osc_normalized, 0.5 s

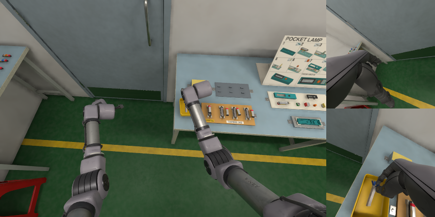R 563 -281 866, -18 25 -95, 83 -49 -28, 0, tips 14 38 124, 21 53 125, 5 45 63, -12 43 56, -28 40 50. L 663 219 833, 3 20 -98, -93 -34 -10, 96, tips 15 12 123, 26 -105 124, 5 -106 125, -16 -106 122, -40 -102 103. Base. Camera 218 -18 1644, 40 -12 -91, -29 -96 0

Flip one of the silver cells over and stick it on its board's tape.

[0.000, 0.000, 0.000, 0.000, 0.000, 0.000, 0.85, 0.003, -0.021, 0.000, 0.003, 0.023, -0.001, 0.000, -0.005, 0.062, 0.001, -0.014, 0.047, 0.001, -0.009, 0.038, 0.000, 0.000, 0.000, 0.000, 0.000, 0.000, -1.00, 0.000, 0.000, 0.000, 0.000, 0.000, 0.000, 0.000, 0.000, 0.000, 0.000, 0.000, 0.000, 0.000, 0.000, 0.000, 0.000, 0.000, 0.000]
